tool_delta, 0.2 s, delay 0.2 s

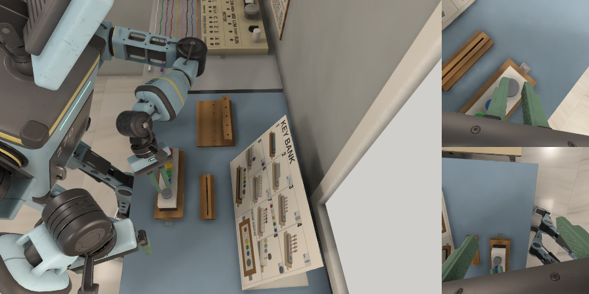R -191 615 143, 0 100 -1, -94 0 -33, 110. L -151 784 389, 28 86 -42, -84 1 -54, 19. Base. Camera 920, 2 83 56, 100 -2 0

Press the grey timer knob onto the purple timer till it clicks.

R500500500 L471536431499500500561
